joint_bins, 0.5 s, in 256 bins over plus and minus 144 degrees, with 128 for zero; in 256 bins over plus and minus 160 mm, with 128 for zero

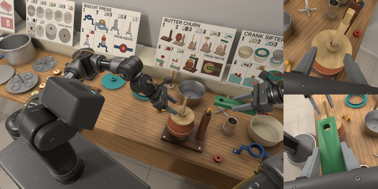R joints 120 30 -132 62 -40 78 -135, 622 -242 322, -19 70 -69, 97 26 0, 41. L joints 86 23 -77 112 -60 -22 -67, 554 -19 209, 40 -60 -69, -83 -56 0, 56. Torso joints 681. Camera 5 -251 931, 54 41 -74, 60 -80 -1

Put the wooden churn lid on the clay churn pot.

129 130 135 136 126 122 133 72 120 138 128 128 134 125 119 129 128
